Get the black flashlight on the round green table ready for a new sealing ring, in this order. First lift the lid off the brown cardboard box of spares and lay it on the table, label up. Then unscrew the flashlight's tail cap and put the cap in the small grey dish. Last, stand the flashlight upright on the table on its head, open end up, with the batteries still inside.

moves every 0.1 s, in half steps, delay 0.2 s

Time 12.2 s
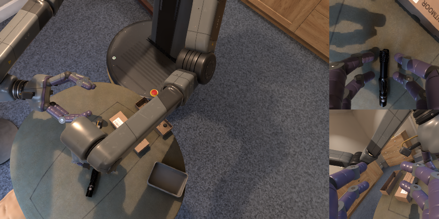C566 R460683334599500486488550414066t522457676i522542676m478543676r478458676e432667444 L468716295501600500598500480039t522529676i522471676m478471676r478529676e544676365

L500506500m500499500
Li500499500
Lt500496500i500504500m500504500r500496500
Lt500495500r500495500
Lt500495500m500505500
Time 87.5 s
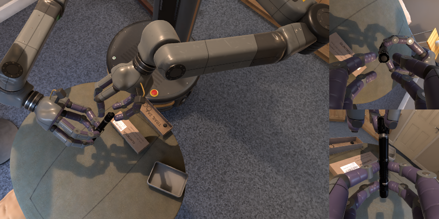C566 R465697312585537463484452414011t522485675i522515675m478516675r478482675e434665441 L479679325450579466414449507031t522525676i522475676m478475676r478525676e615632370

L514504491455570471500
L513502489454572469500
L511502488454572469500
L508498485454572469500
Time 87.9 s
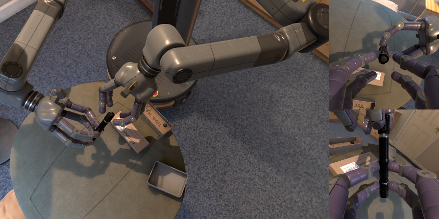C566 R465697312585537463484452414011t522485675i522515675m478516675r478482675e434665441 L482680324449579466427481565031t522525676i522475676m478475676r478525676e618634373

L505496484454572469500
L505494484453572467500
L503494484453574467500
L497492486454576469500
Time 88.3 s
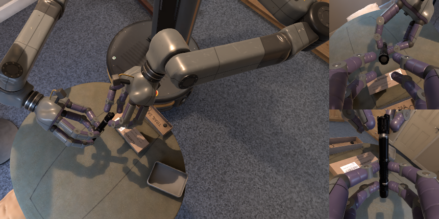C566 R465697312585537463484452414011t522485675i522515675m478516675r478482675e434665441 L483680321449579466473523594031t522525676i522475676m478475676r478525676e618634374

Rt501525488i499466481 L495490485452574470500
L493490485451576468500
L491488491451576466500
L492492494465554478500
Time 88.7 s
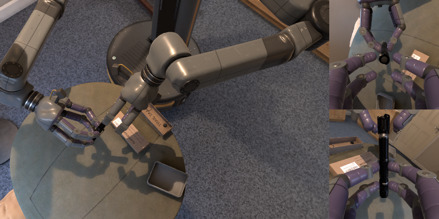C566 R465697312585537463484452414011t522485675i522515675m478516675r478482675e434665441 L483678317449579466534555576031t522525676i522475676m478475676r478525676e618630372

L497496499487522492500
hold
hold
Lt500498500i500501500m500502500r500499500
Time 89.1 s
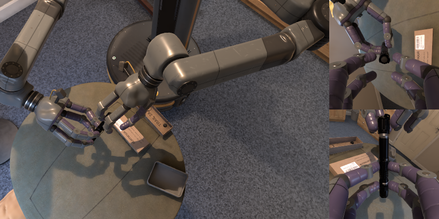C566 R465697312585537463484452414011t523485675i522515675m478516675r478482675e434665441 L482677316450580466568561541031t522525676i522475676m478475676r478525676e616627370

Lt500494500i500505500m500506500r500496500
hold
L500500500t500494500i500505500m500506500r500496500
Lt500495500i500505500m500505500r500496500
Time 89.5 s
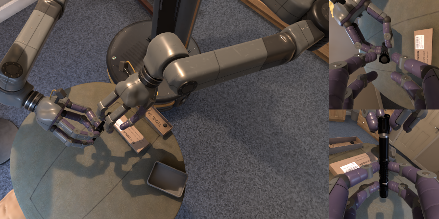C566 R465697312585537463484452414011t523485675i522515675m478516675r478482675e434665441 L482677316450580466568561541024t522521676i522478676m478478676r478523676e616627370

Lt500499500i500505500r500496500
Li500500499r500496501
Lt500493497i500508497m500508497r500494498
Lt500485494i500516493m500516493r500486494
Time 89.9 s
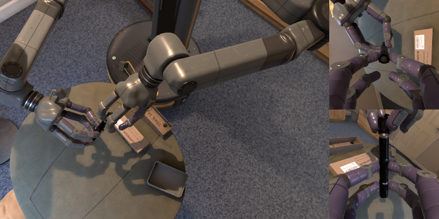C566 R465697312585537463484452414011t523485675i522515675m478516675r478482675e434665441 L482677316450580466568561541018t522519677i522481676m478484676r478518676e616627370

L501500502506490504500t500484494i500521492m500519492r500483492
L503502503514476510500t500487495i500518493m500511495r500490495e503498503
L506504506527456518500t500489496i500516494m500505498r500495498
L508508510540436527500t500491496i500513495m500502499r500497499
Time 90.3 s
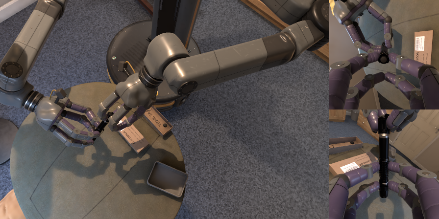C566 R465697312585537463484452414011t523485675i522515675m478516675r478482675e434665441 L482677316450579466564561547015t522516676i522482675m478495672r478509672e617627370

L506508513547426533500t500492497i500512496m500501500r500499500
L506508517549424532500i500511496m500501500
L502508518549424532500m500501500r500500499
L497506518549424532500t500493498i500510497m500500499r500500499
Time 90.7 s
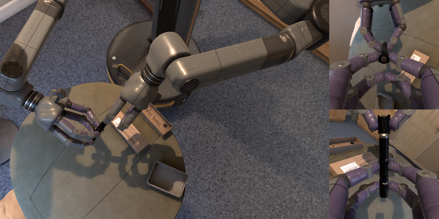C566 R465697312585537463484452414011t523485675i522515675m478516675r478482675e434665441 L484679318450579466518549585016t522517676i522482676m478494673r478510673e618630372

L496504518546426531500r500501500
L493502517546426531500i500509497
L492500515546426531500m500500501e497502497
L490498514546428531500m500499501e498494494
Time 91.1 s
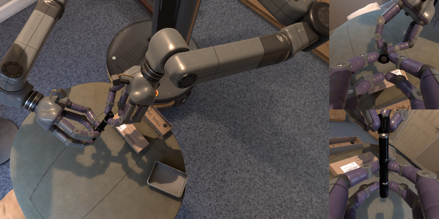C566 R465697312585537463484452414011t523485675i522515675m478516675r478482675e434666441 L483680322450579466458512590016t522517676i522481676m478493672r478511673e618634373

L487498513547428533500t500494498i500509497
L485496511549426532500i500508497m500499500r500501501
L486492509548426530500t500495498m500498501r500502501
L485492505546428531500i500507498
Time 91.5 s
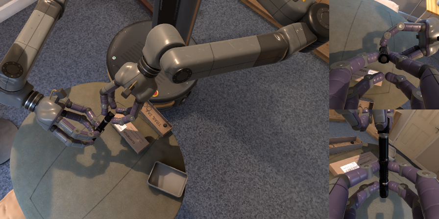C566 R465697312585537463484451414011t523485675i522515675m478516675r478482675e434665441 L481680325449579466419470550016t522517676i522481676m478492673r478512673e617634372

L484490503546428531500
L485490501546426531500m500499500r500501500
L487490498546426531500e492472484
L487490494547426533500e489470485
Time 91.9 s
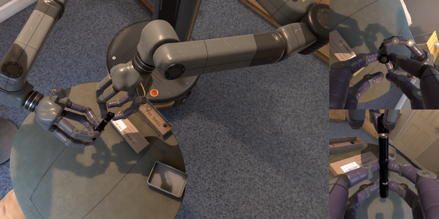C566 R465697312585537463484451414011t523485675i522515675m478516675r478482675e434665441 L477678325450580466419443485016t522517676i522481676m478491674r478513674e615631369

L491488491549426532500e489472487
L492488488549424532500t500494498i500509497m500501500r500498500e492474488
L494490487549422534500m500502499r500498499e497476492
L497490486550422536500t500493497
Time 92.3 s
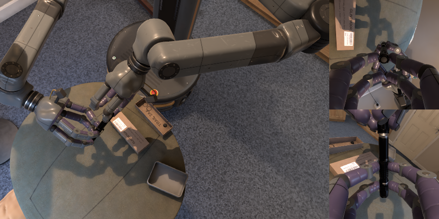C566 R465697312585537463484451414011t523485675i522515675m478516675r478482675e434665441 L475676323450580466460444427016t522517676i522481676m478490674r478514674e613624365

L501492485552420535500i500508497
L503494482554418535500t500494497
L506496481554416535500t500493497i500509497
L510498484554414537500t500492497i500510496m500502499r500498500e503532508
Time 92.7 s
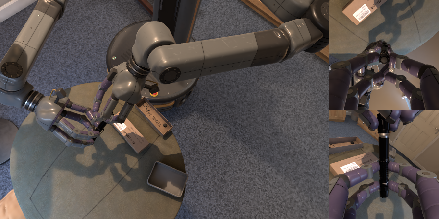C566 R465697312585537463484451414011t523485675i522515675m478516675r478482675e434665441 L475674320450579466526476406016t522517676i522482676m478492673r478512673e612622364

L512500485554414537500t500490496i500513495m500505498r500495498e508542512
L515504489554414537500t500489496
L518506490556412536500
L517508494556412536500t500490496m500503499r500497499
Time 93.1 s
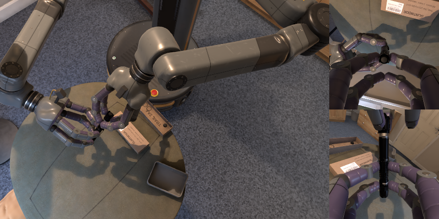C566 R465697312585537463484452414011t523485675i522515675m478516675r478482675e434665441 L477674316450579466578525443016t522517676i522482675m478494672r478510672e613628366

L515508499549424532500
L509504501525456519500t501491497i500512496m500502500r500498500
hold
hold
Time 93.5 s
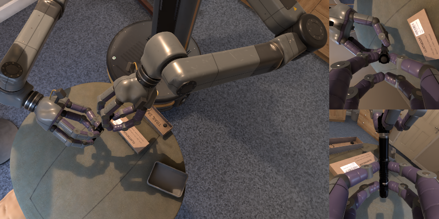C566 R465697312585537463484452414011t523485675i522515675m478516675r478482675e434665441 L481676315449579466582556509015t522517676i522482676m478494672r478510672e613642370

Lt500492497i500510496m500501499r500500499
Lt500495499i500507498
Lt500499500i500502500m500501500r500499500
L498498501499504498500t500501500i500499500m500499501r500500501
L498498501494510496500t500502500i500498500m500497501r500502501
